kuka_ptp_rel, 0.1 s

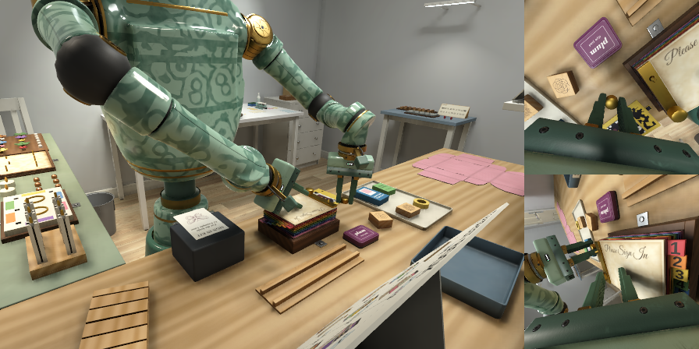R joints 83 9 -126 87 -138 -6 -53, 392 134 896, -1 84 -54, -1 -54 -84, 25. L joints 33 42 -41 102 89 -119 26, 426 275 868, 0 1 -100, -80 -60 -1, 21. Torso joints 390. Base. Camera 834 -365 1212, -71 60 -36, 64 77 3

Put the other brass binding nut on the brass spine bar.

R: PTP_REL {A1 -0.04, A2 -0.02, A3 -0.01, A4 -0.06, A5 0.00, A6 -0.03, A7 0.00}
R: GRIP(26.0)
L: PTP_REL {A1 2.08, A2 0.06, A3 -1.19, A4 1.52, A5 2.90, A6 -2.37, A7 14.06}
L: GRIP(0.0)
